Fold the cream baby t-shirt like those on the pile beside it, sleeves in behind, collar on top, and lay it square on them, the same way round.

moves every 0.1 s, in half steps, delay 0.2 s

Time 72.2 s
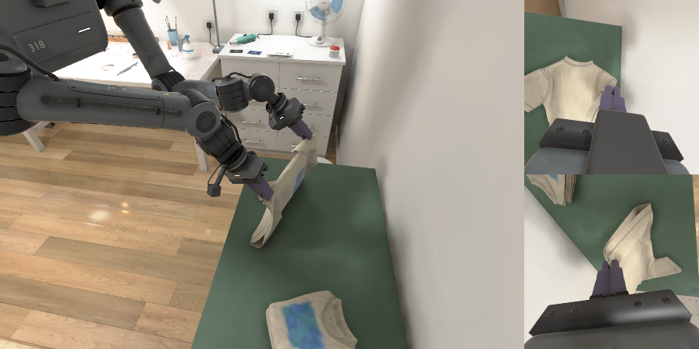C543 R504635367553585498426548547004e412542330 L537627421569572494567434467003e423603461

R525528488497500500500 L527528487506494497500
R525528485496500499500 L527528487506494497500
R524528487 L527528487504496498500
R522528485496500499500 L525528485503496497500
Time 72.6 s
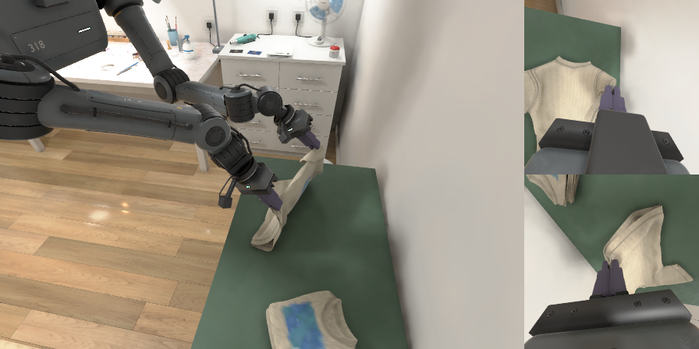C543 R510641364554584497426549545004e414547335 L543634418570571500567433467003e428598457

R524528487 L525526485503494497500
R522526488496500499500 L524526487504494498500
R521524490 L522526488504496498500
R520522491497498497500 L521524490504496498500
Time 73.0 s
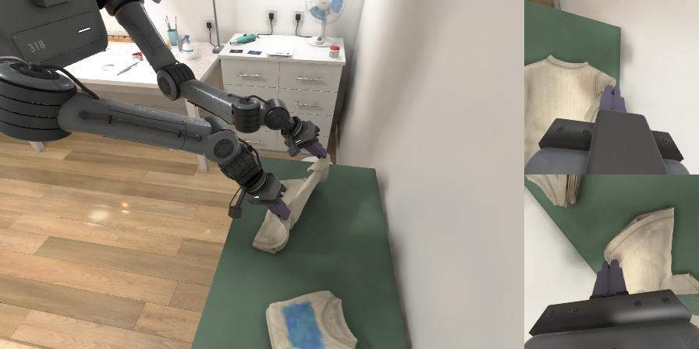C543 R515648361554584495426550544004e416552341 L549640415571570504567433468003e434592453

R515522490 L518520490501496499500
R514518491497500500500 L515516490
R511514494 L511514494500498500500
R508512497499500499500 L510512498
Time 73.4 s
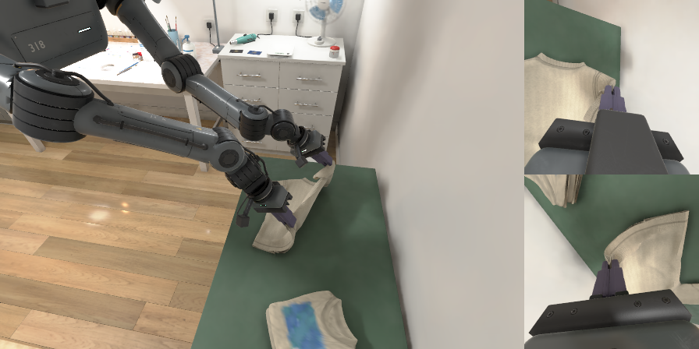C543 R519652358555584494426552543004e418556347 L553645412572569507567433469003e440584449

R506506494 L507510496
R503504497
L501502499
R500502500
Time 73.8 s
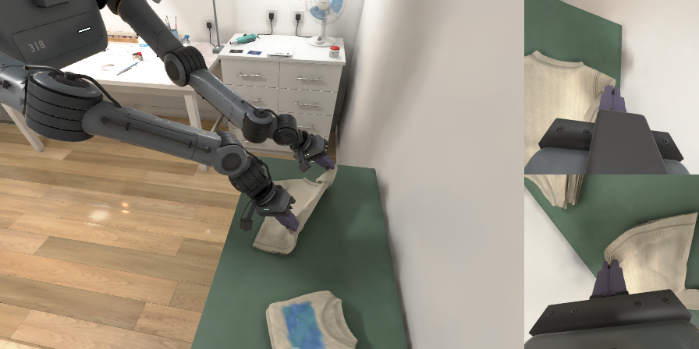C543 R520654358555583493426552542004e418558350 L554647411572569508568433469003e443579448

hold
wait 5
L501498501
Le499508501
Re504496496 Le496518502
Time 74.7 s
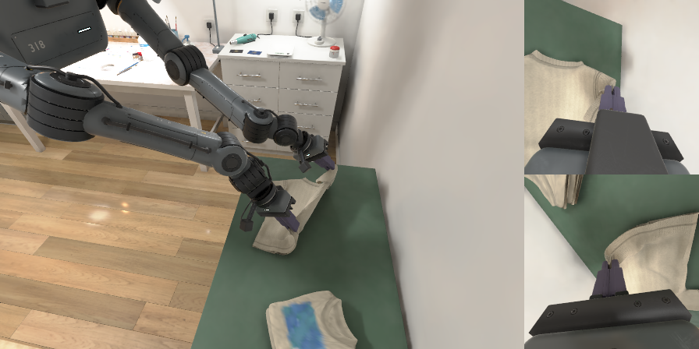C543 R520654358555583493426552543004e418558350 L554647411572569508568433469003e443579448

R500498500e504498493 Le493526502
Re503502489 Le493530502
Re500506486 Le493532502
Re500506486 Le493536502
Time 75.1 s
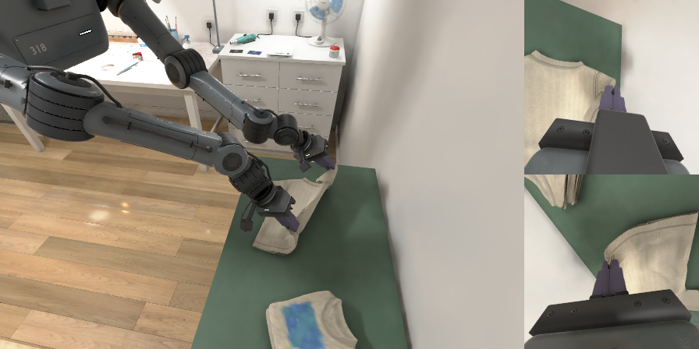C543 R520654358555583493426552543004e418558349 L554647412572569508568433469003e442584448

Re501508484 L500498500e493540502
Re500510483 Le496542502
Re500510483 Le496542502
R500498500e500512486 Le497542500
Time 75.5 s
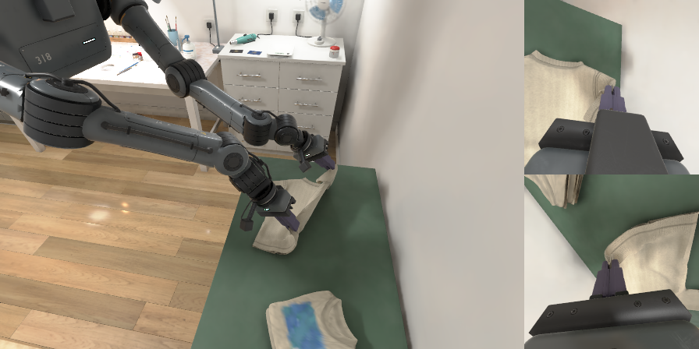C543 R520654358555583493426552543004e418560345 L554647412572569507568433469003e440593449

Re500512486 Le500540500
Re498514487 Le501538499
Re498514487 Le501536499
Re498514490 Le501536499
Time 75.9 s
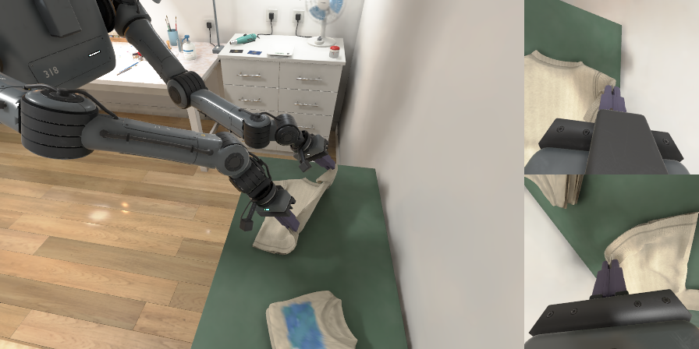C543 R520654358555583493426552543004e418563342 L554647412572569508568433469003e440602449

Re498514490 Le504534498
Re498516490 Le504532498
Re498516493 Le506532497
R500500500499500501500e498516493 Le507532498
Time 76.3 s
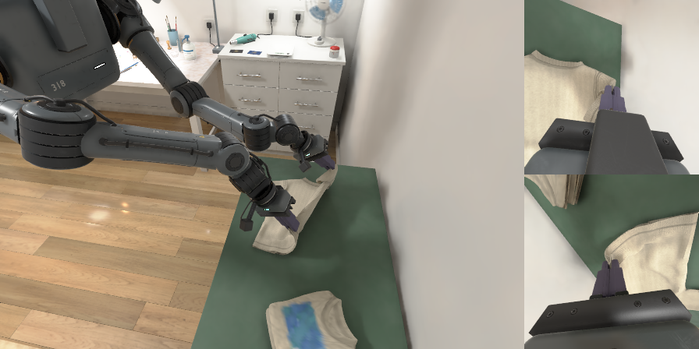C543 R520654358555583493426552543004e417566339 L554647412572569508568433469003e441610449

Re498516493 Le507532498
R500500500e498516493 Le508530497
Re497516492 Le510530498
Re497516494 Le510528498
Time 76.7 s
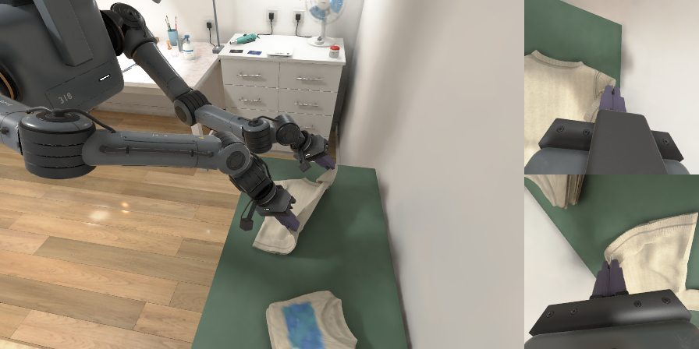C543 R520654358555583493426552542004e417570337 L555647412572569508568433469003e442617448

Re497516494 L500500500e510526498
Re498514496 Le507522498
R500502500e497510497 L500502500e507516498
Re499508499 Le506510500
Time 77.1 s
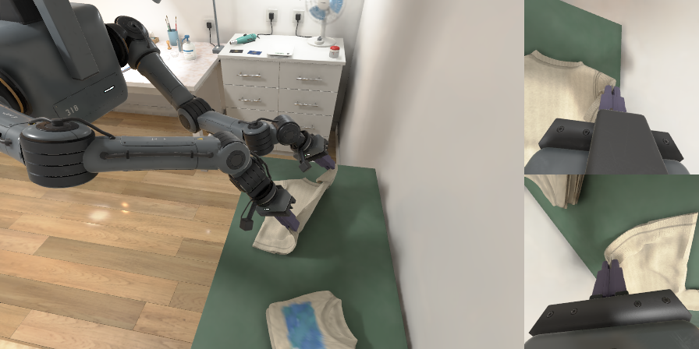C543 R520654358555583493426552542004e416573336 L554647412572569508568433469003e444623448

Re499508499 Le504508498
hold
hold
hold
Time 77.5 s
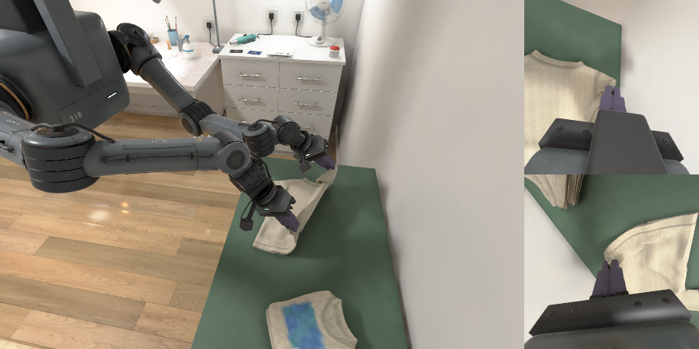C543 R520654358555583493426552542004e416575336 L554647412572569508568433469003e445625448

hold
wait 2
R503504497499498499500 L504506498
R504506496497498500500 L507512496499498499500
R505508491496498502500 L508516494496498499500
